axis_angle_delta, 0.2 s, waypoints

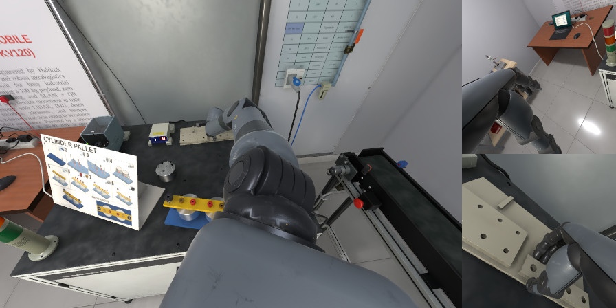R 460 -788 27, -1 0 -100, 49 -87 -1, 34, tips 15 18 123, 25 68 124, 6 69 124, -14 43 56. L 429 392 552, 0 0 -100, -100 0 0, 96, tips 17 13 122, 29 -106 123, 6 -107 125, -18 -107 121. Base. Head -69 45. Camera 79 -76 683, 25 -66 -71, -93 -36 0

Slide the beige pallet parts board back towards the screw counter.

right position: -0.1 0.0 1.1; rotation: -0.64 0.38 -0.67 0.1; gripper: 4.3; thumb: 0.1 -0.5 0.0; index: 0.1 0.8 0.0; middle: 0.0 0.8 0.0; ring: 0.0 -0.2 0.4
left position: 0.0 0.0 0.0
base: 0.0 0.0 0.0
head: 0.1 0.1
